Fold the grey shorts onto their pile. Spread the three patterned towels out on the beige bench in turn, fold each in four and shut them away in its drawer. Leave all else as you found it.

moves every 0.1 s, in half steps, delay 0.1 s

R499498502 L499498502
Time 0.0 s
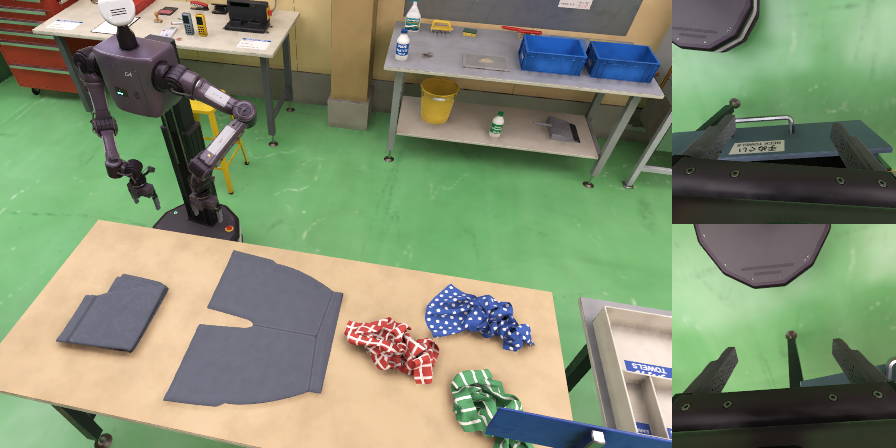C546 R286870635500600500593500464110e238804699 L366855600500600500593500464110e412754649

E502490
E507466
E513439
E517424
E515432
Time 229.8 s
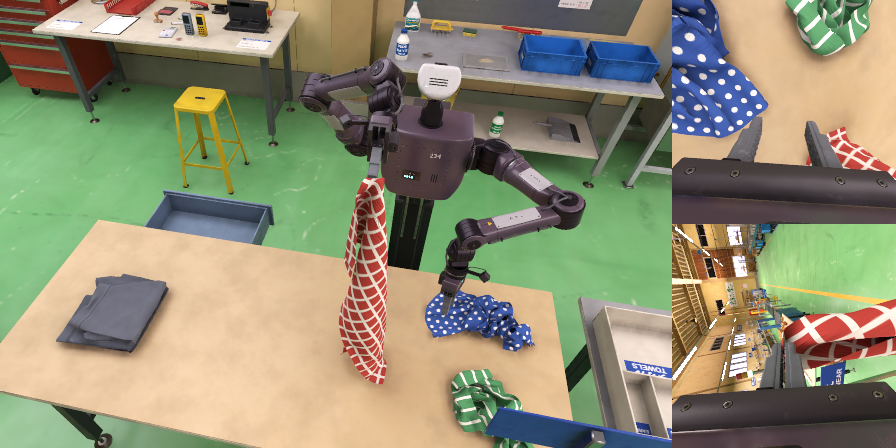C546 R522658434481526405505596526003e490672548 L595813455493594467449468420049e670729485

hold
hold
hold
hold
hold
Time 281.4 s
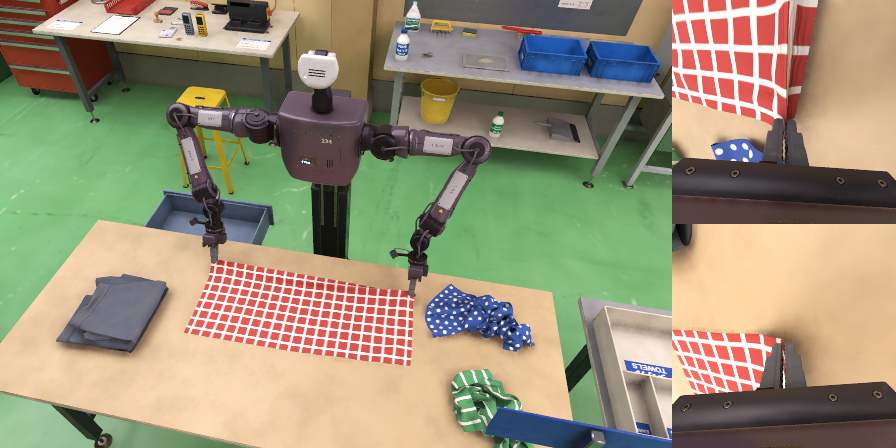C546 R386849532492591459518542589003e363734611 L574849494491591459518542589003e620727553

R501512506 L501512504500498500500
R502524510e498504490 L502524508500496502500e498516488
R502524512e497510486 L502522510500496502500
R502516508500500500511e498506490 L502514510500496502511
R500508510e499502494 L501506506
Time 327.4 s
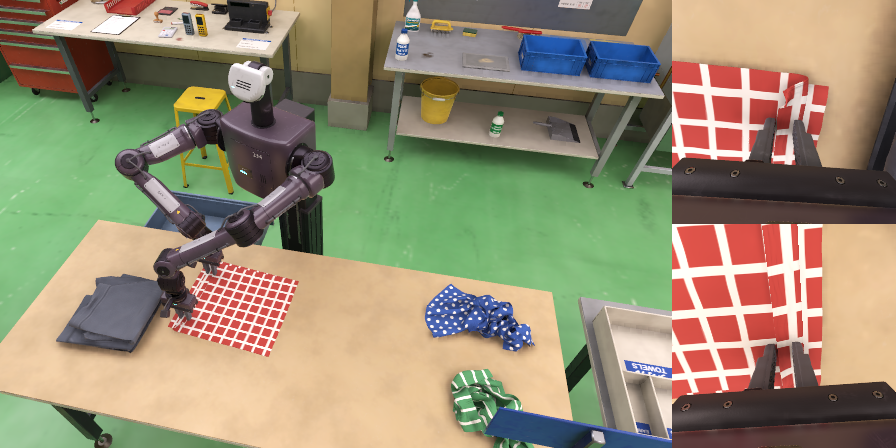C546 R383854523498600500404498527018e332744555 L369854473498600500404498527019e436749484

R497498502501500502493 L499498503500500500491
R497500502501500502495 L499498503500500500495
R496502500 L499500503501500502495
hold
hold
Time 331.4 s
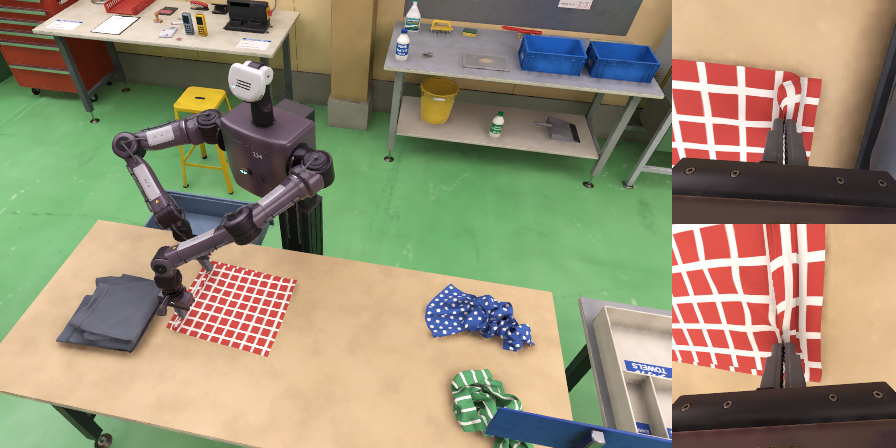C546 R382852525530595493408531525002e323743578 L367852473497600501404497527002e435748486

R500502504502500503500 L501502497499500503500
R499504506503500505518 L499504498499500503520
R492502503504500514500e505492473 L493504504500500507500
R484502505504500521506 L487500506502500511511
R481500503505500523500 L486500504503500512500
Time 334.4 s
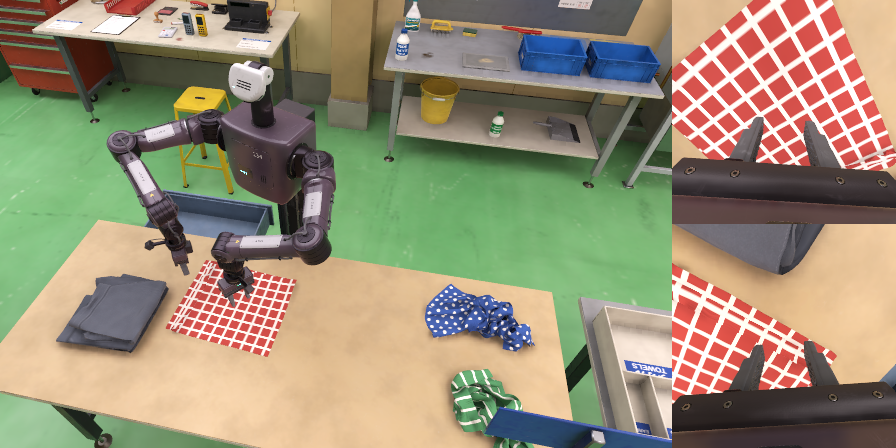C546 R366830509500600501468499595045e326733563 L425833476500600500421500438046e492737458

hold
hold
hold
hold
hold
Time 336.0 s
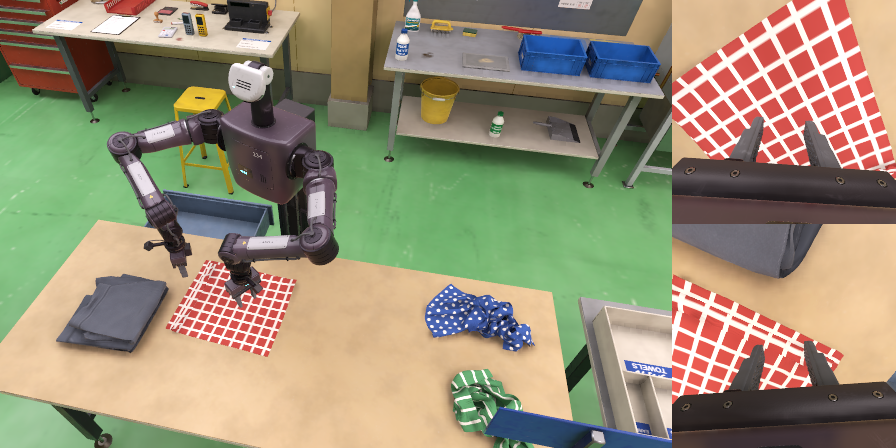C546 R366832508500600500474500597045e326734563 L428834476500600500426500433046e492737458

R514516484500526500504 L539514499500474500507
R514518484500526500500 L540514501500474500500
R512518485500526500500 L540514501500472500500
R513518487500526500500 L538514500500472500500
R512516485500526500505 L538514500500474500504
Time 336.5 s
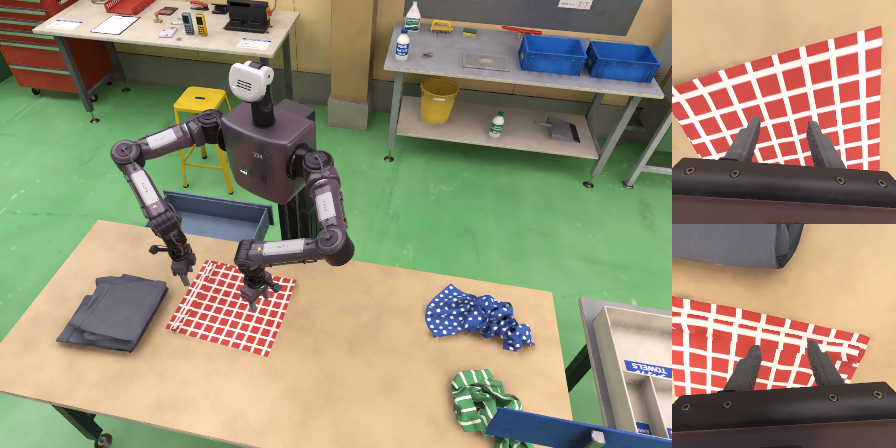C546 R370837503500600501501499600053e330739557 L440839476500600500448500415053e505740460

R512516485498526501500 L539514502500474500500
R514516484498526501500 L539514502500474500503
R515518486500524500500 L539514502500474500500
R510516486500524500500 L535512499498476501500
R506510494 L522506501500486500500
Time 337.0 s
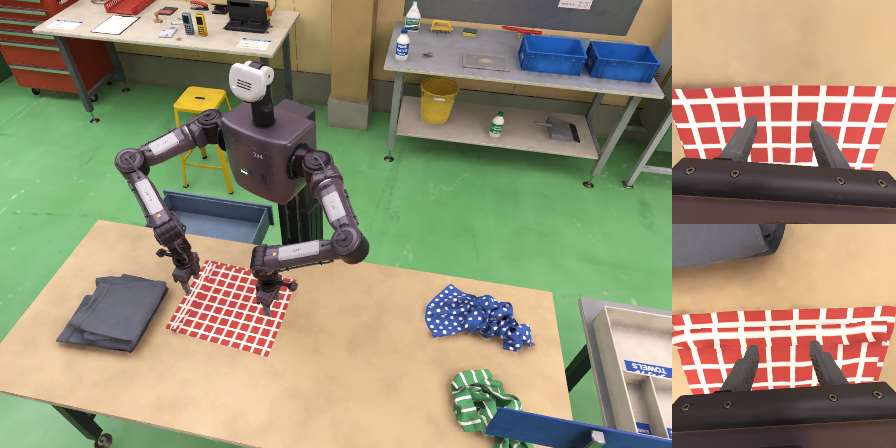C546 R373842498500600501523499597058e333743553 L449843475500600500468500405060e514742462

R502502499500504500503
L499498503
hold
hold
R499498503497500499503
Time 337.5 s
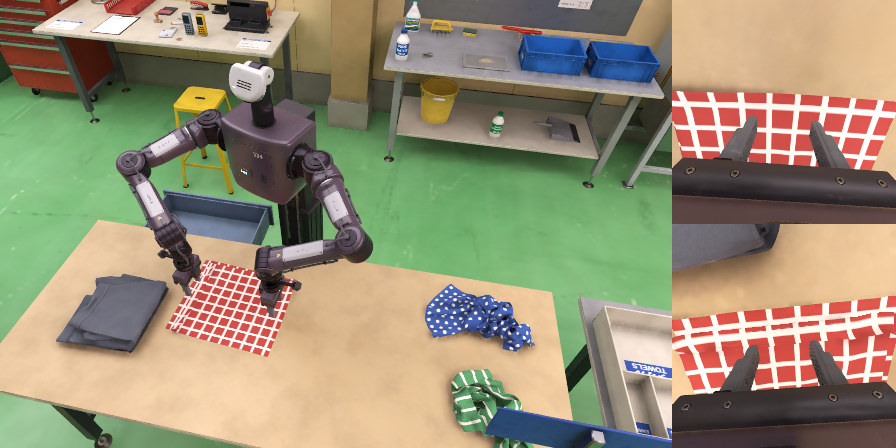C546 R374843497500600501527499596058e334744552 L451843475500600500472500404060e517742463

R499498503497500499503
R499498503500500500500
hold
R501500502
hold
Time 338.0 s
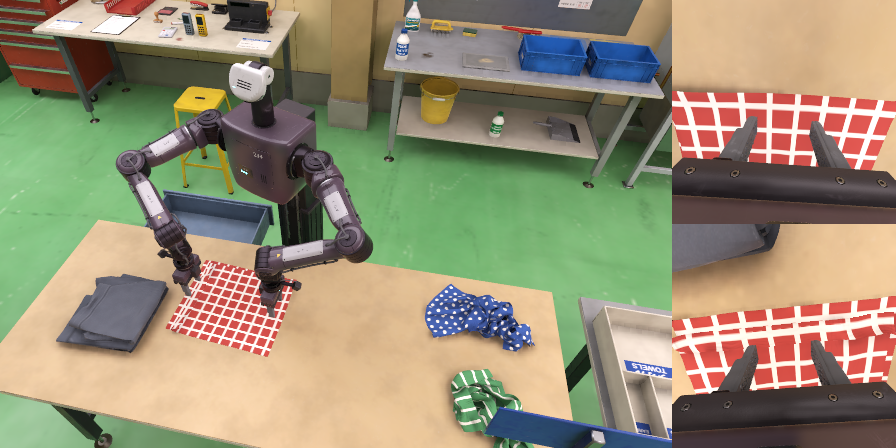C546 R374843497500600500527500596061e334744552 L451843475500600500472500404060e517742463

hold
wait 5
R499520503 L501522502
R499542503 L504544502
R499546503e511518491 L504546502e486516497
R501534502 L501534502498498501500
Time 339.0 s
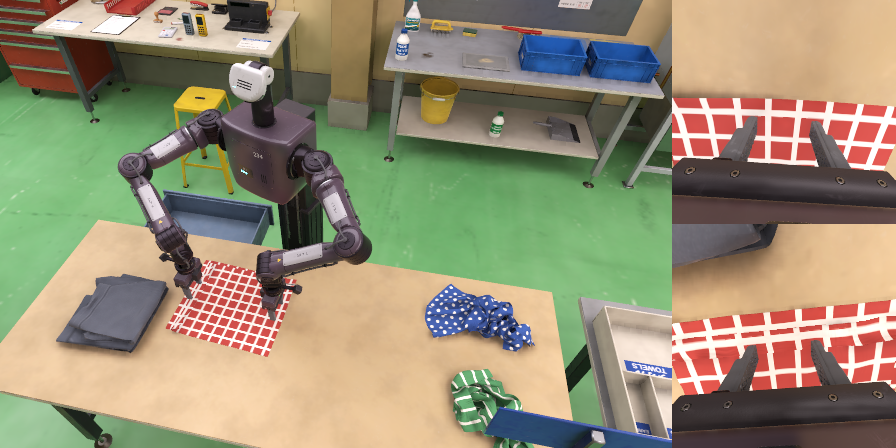C546 R374849498500600500528500596061e334747552 L452850475500600501472501404060e516744463

R501522502 L501522502
R500514504 L502514503500500500500
R500510504 L499508503
R501506502 L499506503
R500502500500500500497
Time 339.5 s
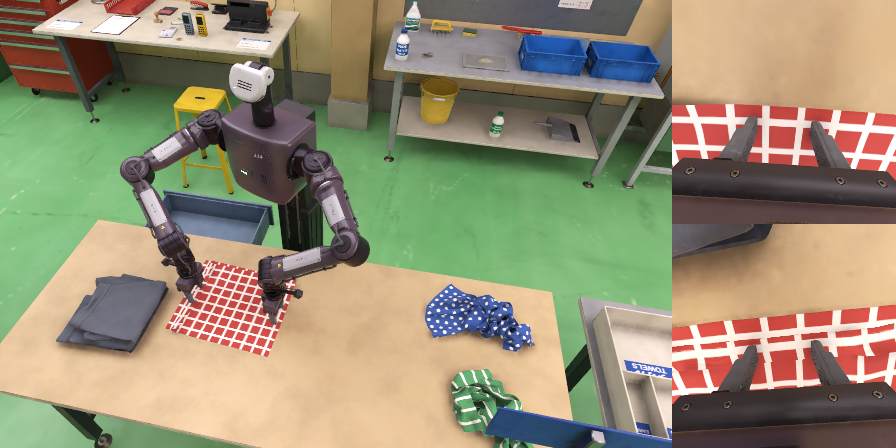C546 R374854498500600500527500596061e336750551 L452855475500600500472500404060e514746463

R498500501500500500496
R499500503500500500509
hold
hold
hold
hold
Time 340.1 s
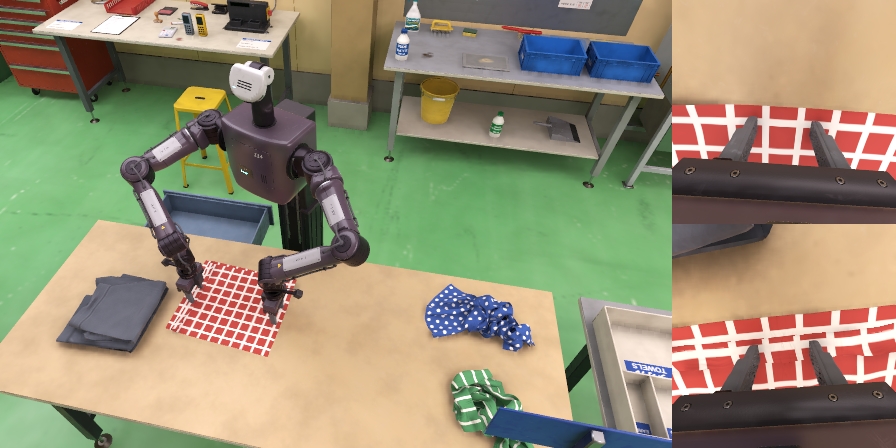C546 R374854498500600500527500596060e336750550 L452855475500600500472500404060e514747463

hold
hold
R500500500500500500497 L499502503500500500497
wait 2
R499500503500500500497 L501502502500500500497
hold
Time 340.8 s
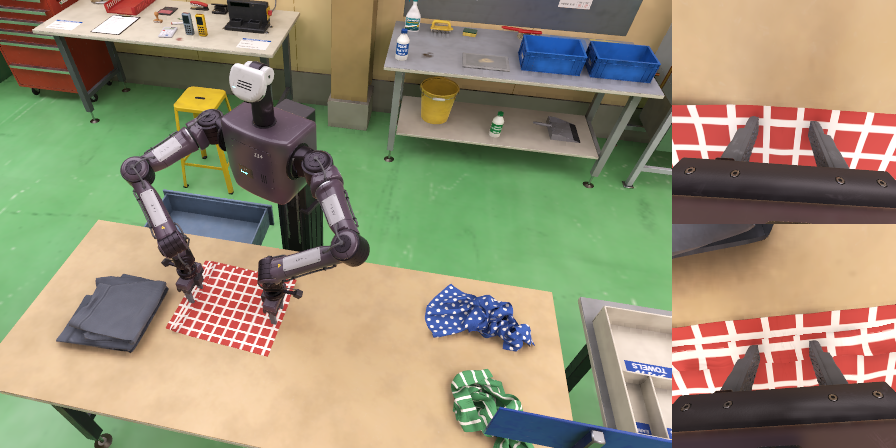C546 R374854498500600500527500596054e336750550 L452855475500600500472500404055e514747463

R499500503500500500497 L501502502500500500497
hold
R501500502500500500497 L501502502500500500497
hold
R499500503500500500497 L502502503500500500497
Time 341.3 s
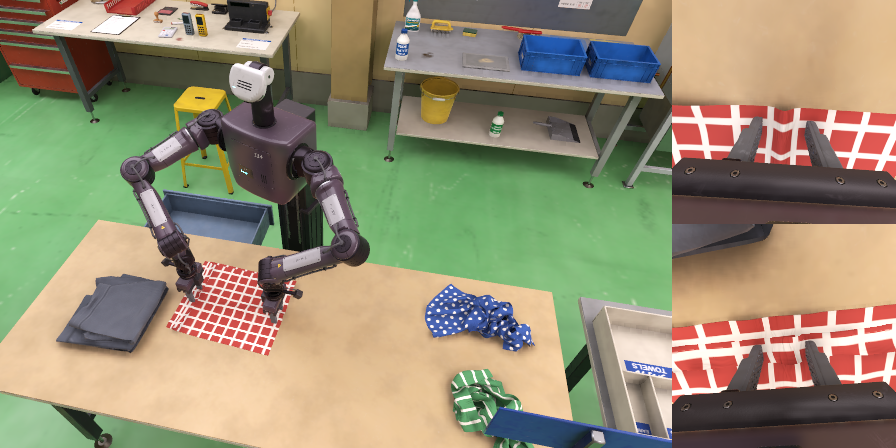C546 R374854498500600500527500596048e336750550 L452855475500600500472500404049e514747463

hold
R501502502500500500497 L502502503500500500497
hold
R499500503500500500497 L501502502499500498497
hold
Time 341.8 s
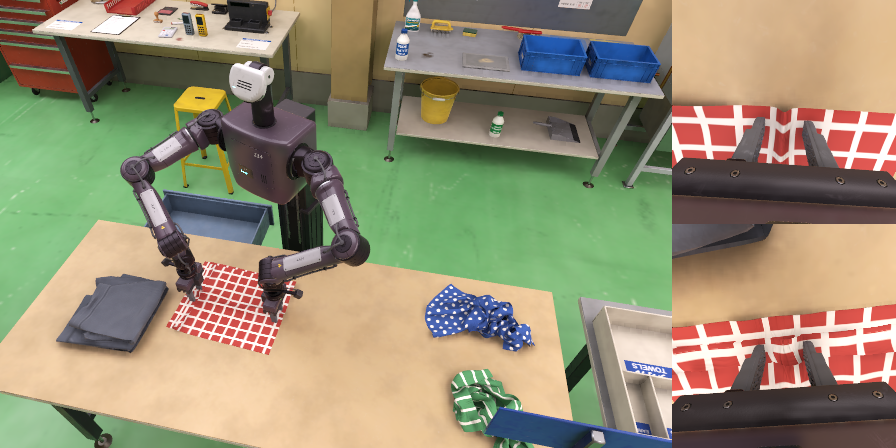C546 R374854498500600500527500596040e336750550 L452855475500600500472500404041e514747463

R500502500500500500497 L501502502500498500497
hold
R501500502498500501497 L501502502500500500497
hold
R499502503500500500497 L501502502500500500497
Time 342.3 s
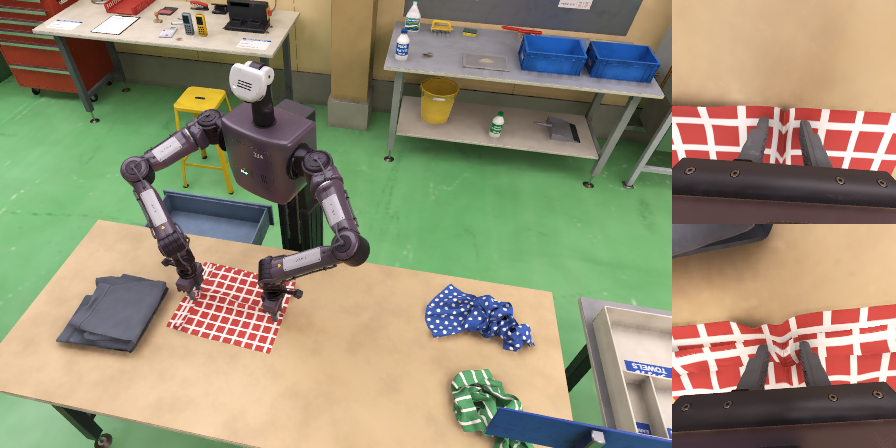C546 R374854498500600500527500596035e336750550 L452855475500600500472500404035e514747463

hold
R501502502500500500497 L502502503500500500497
hold
R498500501500500500497 L501502502500500500497
hold
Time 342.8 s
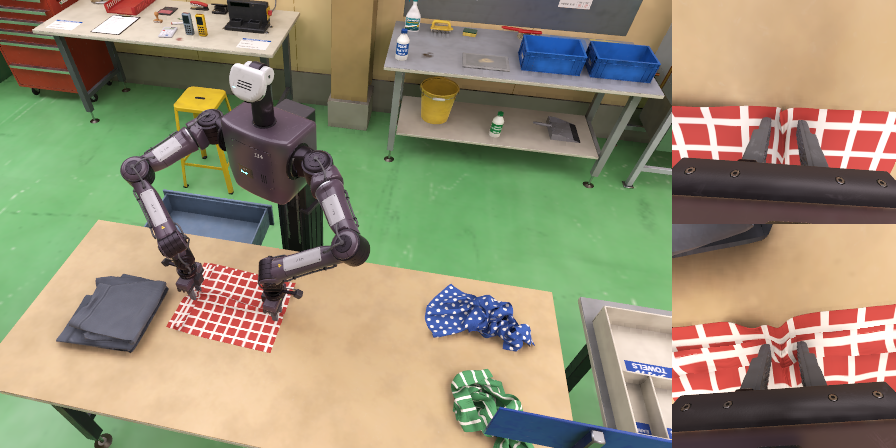C546 R374854498500600500527500596027e336750550 L452855475500600500472500404027e514747463

R500502500500500500497 L501502502499500498497
R501502502
R501502502498500501497 L502502503500500500497
hold
R499502503500500500497 L501502502500500500497
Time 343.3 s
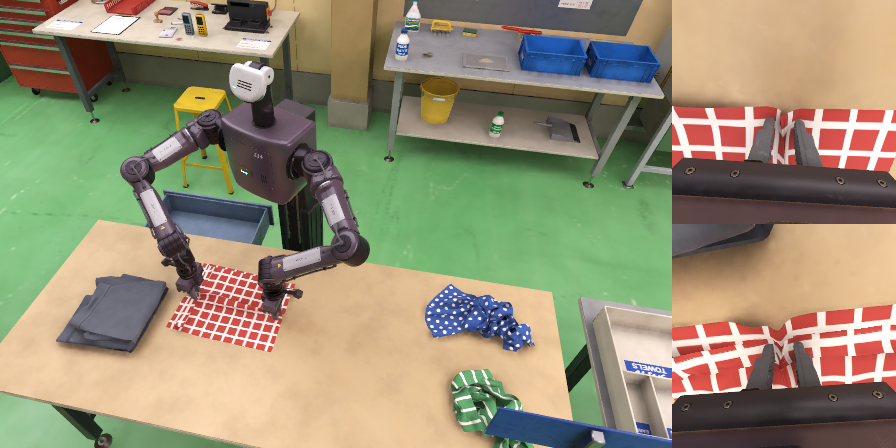C546 R374854498500600500527500596022e336750550 L452855475500600500472500404022e514747463

hold
R499502503500500500497 L501502502500500500497
hold
R500502500500500500497 L502502503500500500497
hold
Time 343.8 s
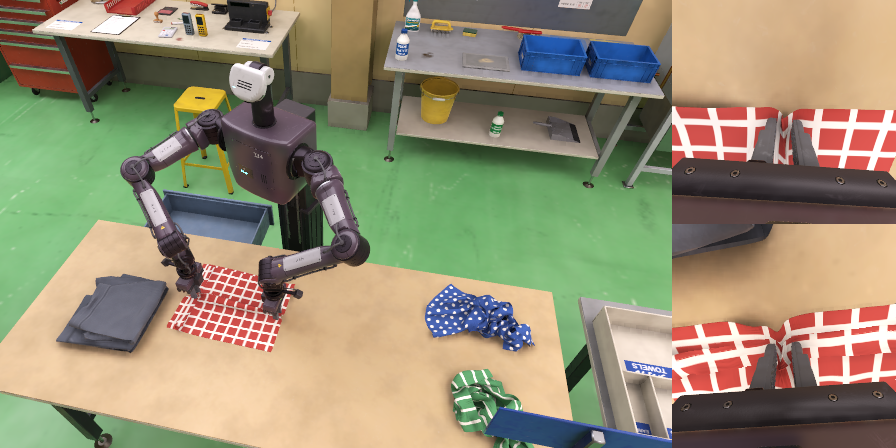C546 R374854498500600501527499596015e336750550 L452855475500600500472500404015e514747463

R499502503498500501497 L501502502502500499497
R499502503
R498502501500500500497 L499502503499500498497
hold
L502502503500500500497
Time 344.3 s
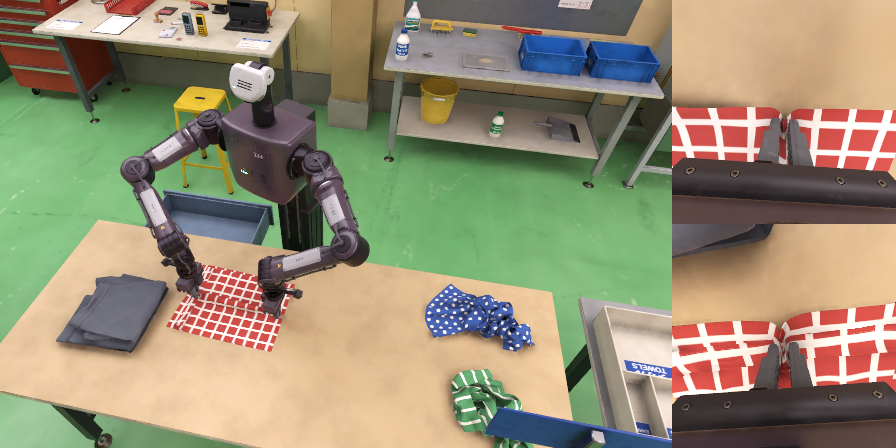C546 R374854498500600500527500596011e336750550 L452855475500600500472500404009e514747463

hold
hold
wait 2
R499502503500500500495 L501502502500498500490
R499502503500502500495
R499502503498502501495
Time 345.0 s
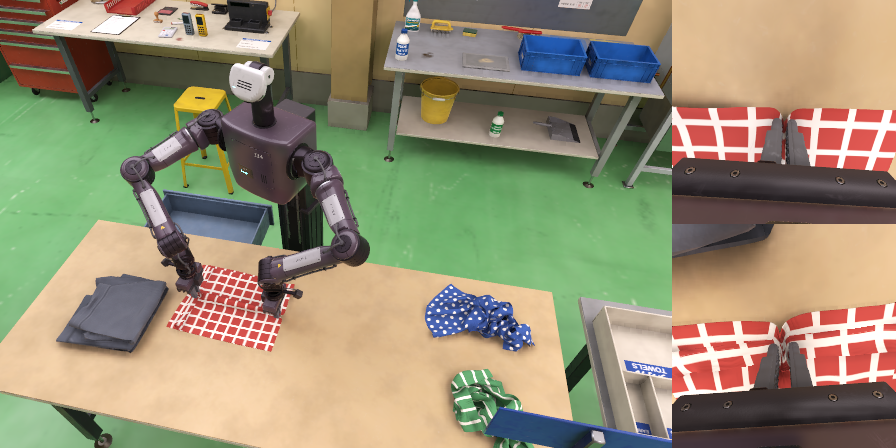C546 R374854498501600500527499596011e336750551 L452855475500600500473500404005e514747463

hold
hold
hold
hold
R499480503 L502480503
R499460503 L502458503
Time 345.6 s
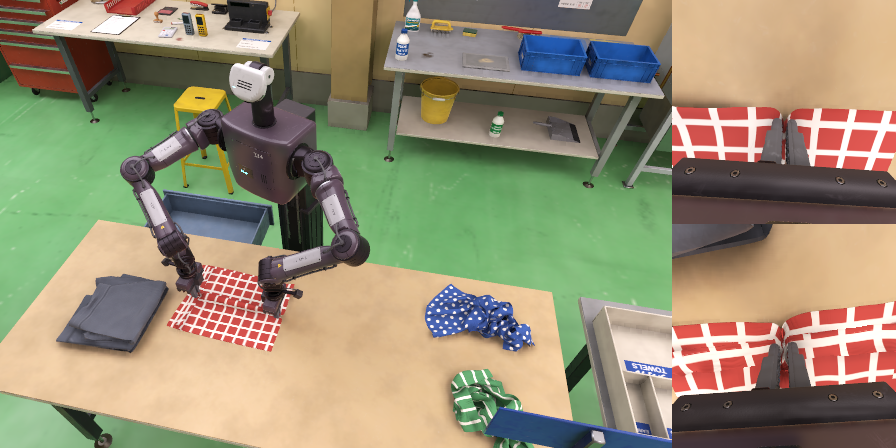C546 R374853498500600500528500596008e335749551 L452853475500600500473500404005e515746463

R498450501 L501448502
R499448506 L502448503
R499446503 L501448502e502476499
R499448503 L501448502e503472498
R500448500 L502448499500502500500
